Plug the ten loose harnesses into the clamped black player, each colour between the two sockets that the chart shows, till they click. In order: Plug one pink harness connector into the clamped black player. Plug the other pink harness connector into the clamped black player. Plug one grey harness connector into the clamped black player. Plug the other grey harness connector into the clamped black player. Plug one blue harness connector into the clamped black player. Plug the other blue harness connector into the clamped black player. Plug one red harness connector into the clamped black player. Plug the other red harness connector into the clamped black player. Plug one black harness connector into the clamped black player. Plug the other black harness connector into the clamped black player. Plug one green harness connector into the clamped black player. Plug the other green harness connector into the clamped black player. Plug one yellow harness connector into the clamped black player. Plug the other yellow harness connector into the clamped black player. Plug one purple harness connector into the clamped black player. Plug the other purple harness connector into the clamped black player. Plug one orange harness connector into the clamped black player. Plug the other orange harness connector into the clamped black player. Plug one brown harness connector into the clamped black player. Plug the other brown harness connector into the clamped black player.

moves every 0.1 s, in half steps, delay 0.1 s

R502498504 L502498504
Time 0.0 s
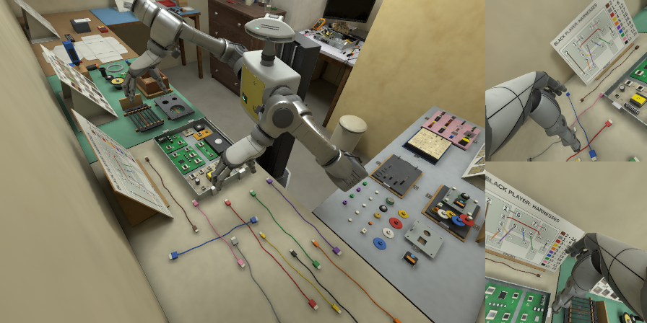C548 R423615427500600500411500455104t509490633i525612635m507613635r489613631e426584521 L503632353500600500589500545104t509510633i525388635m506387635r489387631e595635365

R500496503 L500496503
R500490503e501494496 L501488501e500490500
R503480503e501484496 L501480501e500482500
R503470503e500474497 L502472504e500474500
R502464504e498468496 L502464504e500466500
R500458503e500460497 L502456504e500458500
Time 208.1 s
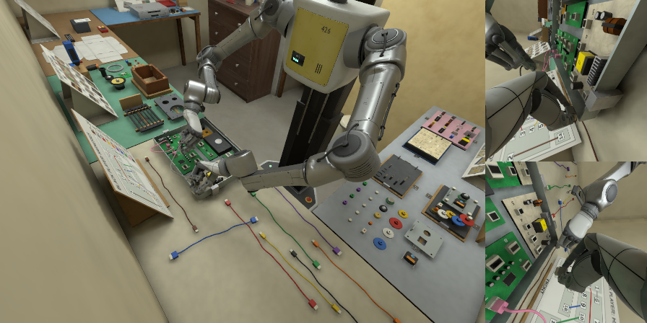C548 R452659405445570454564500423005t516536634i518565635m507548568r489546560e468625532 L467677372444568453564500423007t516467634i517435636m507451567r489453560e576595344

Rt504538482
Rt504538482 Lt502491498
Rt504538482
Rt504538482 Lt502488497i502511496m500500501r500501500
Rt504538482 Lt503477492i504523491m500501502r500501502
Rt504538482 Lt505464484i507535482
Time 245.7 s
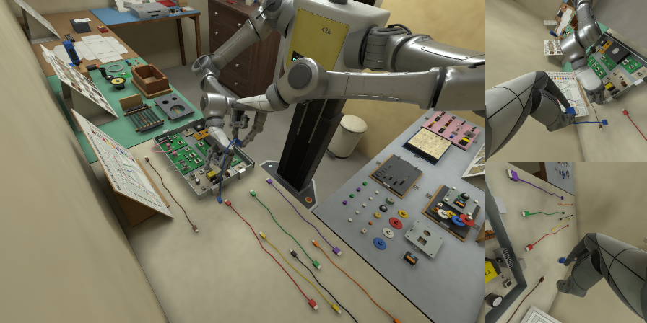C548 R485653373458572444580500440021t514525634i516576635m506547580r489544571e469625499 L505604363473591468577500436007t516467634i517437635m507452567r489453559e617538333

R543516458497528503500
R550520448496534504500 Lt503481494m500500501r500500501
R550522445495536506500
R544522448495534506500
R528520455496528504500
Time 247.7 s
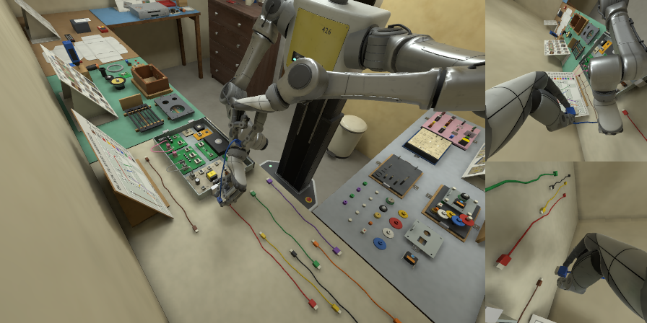C548 R493663351437567461553500415012t515530635i517569636m506546580r489544571e499641476 L505605363473591468577500436007t516467634i517437635m507452568r489453560e617538333

Rt501505500i500495500 Lt502481494
Rt500504500i500494500 Lt502481494
Rt501508498i501490497m500501499 Lt502481494
Rt503525491i505475490m500500497r500500497 Lt502481494
Rt505540482i508462480m500500496 Lt502481494
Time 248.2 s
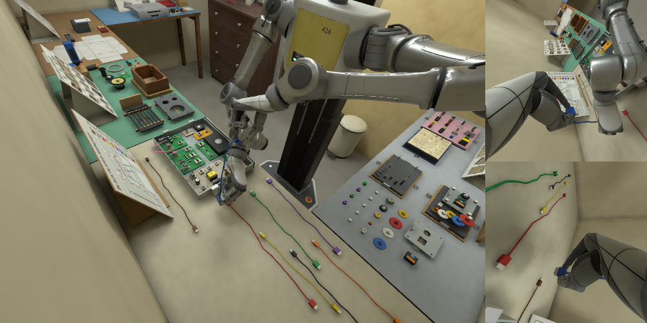C548 R493663351437567461553500415006t516533635i517564636m506547580r489544571e499641476 L505605363473591468577500436007t516467634i517437635m507452568r489453560e617538333

Rt506542479i505460476r500500497 Lt502481494
Rt505541480i501460477m501500497r500500497 Lt502481494
Rt505541480m501500497r500500497 Lt502481494
Rt505541480m500500497r500500497 Lt502481494
Rt506541480m500500497r500501497 Lt502481495
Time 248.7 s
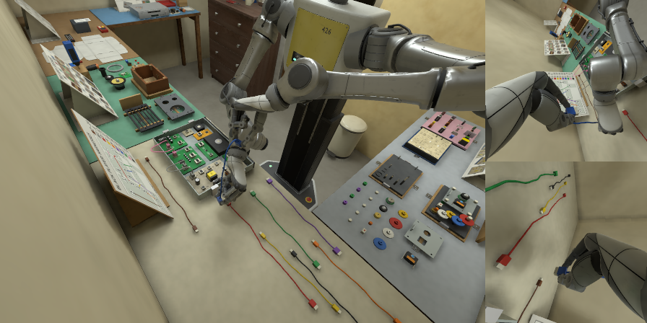C548 R493663351437567461553500415004t516535634i518564636m507547574r489544566e499641476 L505605363473591468577500436007t516467634i517437635m507452568r489453560e617538333

Rt506541480m500500497r500501497 Lt502481495
Rt505541480m500500497r500501497 Lt502481494
Rt505541480m500500497 Lt502480494
Rt505541480m500501497r500501498 Lt502480494
R496494513t505541480 L500498503499500501500t502480494
R487488529499498499500t505541480m500501499r500502499 L500500506497502503500t502480494
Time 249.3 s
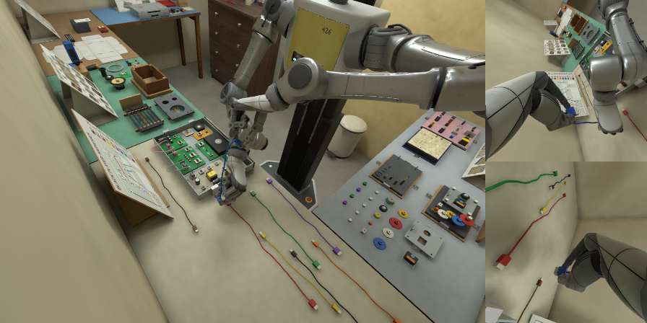C548 R493663351437567461553500415004t516535634i518564636m507547569r489545561e499641476 L505605363473591468577500436007t516467635i517437635m507452568r489453560e617538333

R475480548t505541480 L500500506496504504500t502480494
R468474565499496499500t505541480 L499500507496504507500t502480494
R461470578t505541480 L499502507495504509500t502480494
R456468587499496499500t505541480 L498506509493506507500t502480494
R453470590499496499500t505541480 L492512515493506507500t502480494
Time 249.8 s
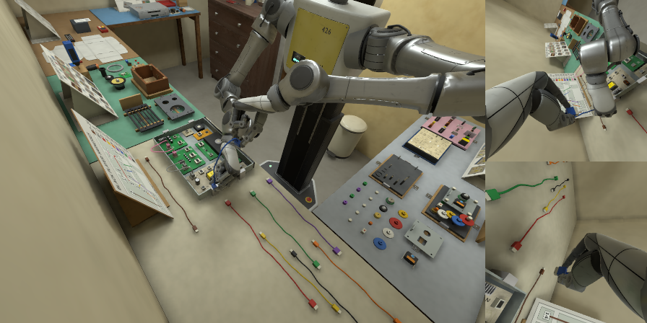C548 R486658364439567459555499416005t516535634i518564636m507548568r489547560e491641489 L504605364467588466575502433007t516467635i517437635m507452568r489453560e618541332

R455474591500496500500t505540480 L486522525495506509500t502480494
R453480590500496500500t505540480 L475534537495506509500t502480494
R453488590499496499500t505541480 L465546550495506509500t502478493i504522491
R453494590t505540480i508459476 L456554563493504507500t502478493
R453498590499496499500t505540480e476476595 L449556570493504507500t503474491i505525489
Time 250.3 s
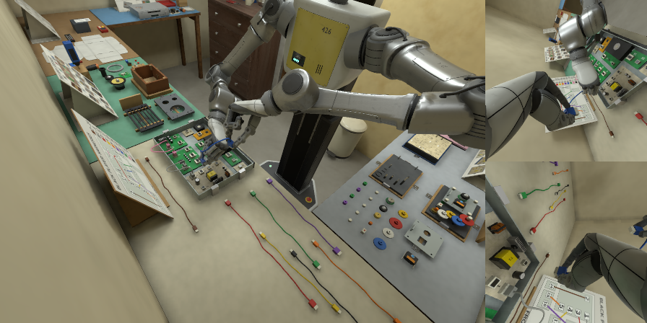C548 R474652388441567455558497419005t516535634i518564636m507548568r489547560e478638513 L499612371459584463571503429007t516467635i517437635m507452568r489453560e611552330

R452498591t505541480 L447554576495506509500t504470488i506529486
R452500594500496500500t505541480i508459477 L445552577495506509500t504466486i507532483
R453498596500496500500t505541480 L446552580493506510500t505463483i508536480e411580529
R453498596499496499500t505541480 L446552580493506510500t505460481i508539477e415580536
R452498594t505541480 L445550577495504509500t505460481
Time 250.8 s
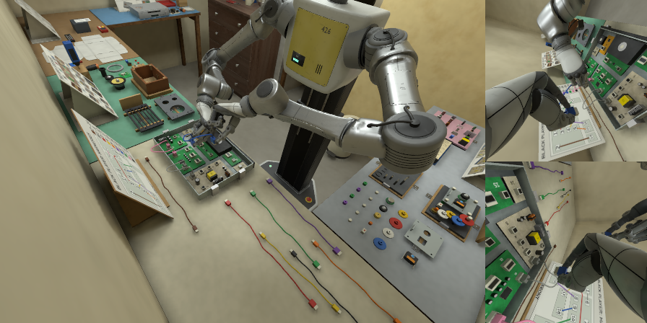C548 R460652414443567452561496421005t516535634i517564636m507548568r489547560e472626546 L482628392452578461567504426006t516466634i517437635m507452568r489453560e585578336

R452500594500496500500t505541480 L445550577495504509500t505460481
R455500591500496500500t505541480 L445552577495506509500t505461481
R456502590499496499500t505541480 L448554575495506509500t505461481
R458504581t505541480 L452560567493506507500t505461481
R465510571500498500500t505540480 L459568560495504506500t505461481e457564559
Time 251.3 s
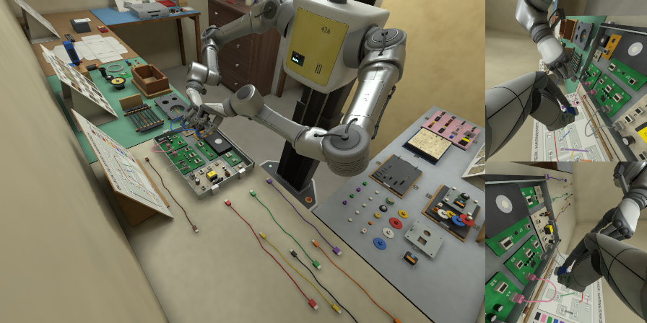C548 R448653436445567450564495423005t516535634i517564636m507548568r489547560e470609565 L468641410446574460564505423005t516466634i518437635m507452568r489453560e570595347

R473516556t505540480 L467578548t505461481e470566557
R479520546t505541480 L475586537499502504500t505461481e484568553
R485522535t505541480 L481588526t505461481e496568548
R488522525t505540480 L488580519t505461481
R495520514t505540480 L494568513t505461481
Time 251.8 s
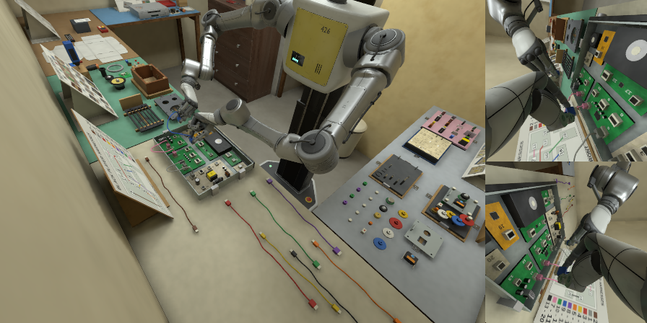C548 R441657451445567449564495424005t516535634i517564636m507548568r489547560e470597575 L459662422443571459562505422005t516466634i518437635m507452568r489453560e563612361

R499516510t505540480 L497554506t505461481
R502512504t505540480 L500538503t504464484i507537479
R504508501t505540480 L501524501t503471489i505530485m500499499r500500499
Rt505540480 L504514498t502479493i503523490m500499498
R503500500t505540480i508459476 L504506498t502482494i503520492m500500499
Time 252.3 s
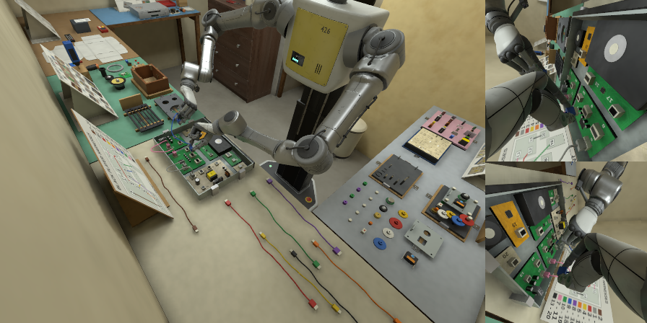C548 R439662453445567449564495424005t516535634i517564636m507548568r489547560e471597576 L457675425442570459562505422006t516466634i518437635m507451567r489453560e564621368

Rt505540480 Lt502482494i497520491
Rt505540480 Lt503482494i492520491m500500501r500500501
Rt505540480 Li499520491
Rt505540480
Rt505540480
